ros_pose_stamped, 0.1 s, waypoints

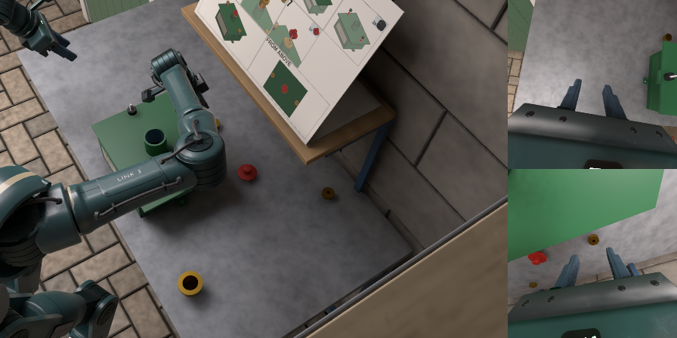R 583 -228 106, 33 -16 -93, 56 83 6, 51. L 540 131 154, 45 -29 -85, -53 -85 0, 40. Base. Camera -130 -688 1173, 49 21 -84, 47 -88 6
right_pose: {position: {x: 0.5833, y: -0.2280, z: 0.1058}, orientation: {x: 0.294, y: 0.937, z: -0.026, w: 0.185}}
right_gripper: {position: 0.0505}
left_pose: {position: {x: 0.5401, y: 0.1308, z: 0.1535}, orientation: {x: 0.923, y: -0.266, z: 0.267, w: 0.079}}
left_gripper: {position: 0.0401}
base: {forward: 0.0000, left: 0.0000, turn_left: 0.000}

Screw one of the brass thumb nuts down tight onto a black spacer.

right_pose: {position: {x: 0.6035, y: -0.2280, z: 0.0607}, orientation: {x: 0.259, y: 0.955, z: -0.030, w: 0.144}}
left_pose: {position: {x: 0.5400, y: 0.1314, z: 0.1537}, orientation: {x: 0.924, y: -0.263, z: 0.267, w: 0.079}}
